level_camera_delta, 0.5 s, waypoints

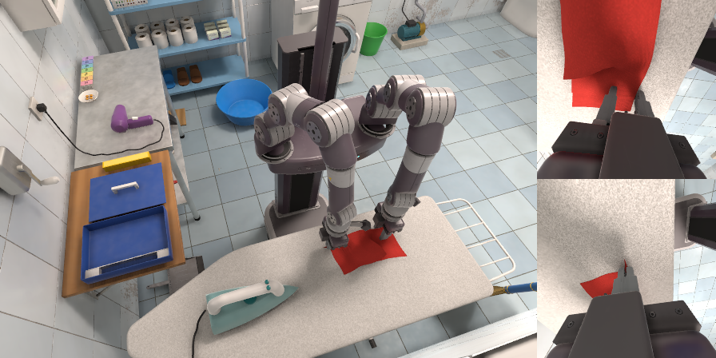R 184 994 416, 1 100 -1, -22 1 97, 2. L 363 1004 468, 1 100 -2, -23 2 97, 34. Base. Camera 1118, -2 82 57, 100 2 0

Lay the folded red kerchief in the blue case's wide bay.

R500500500500500500502 L502503492499500500484 B500500500
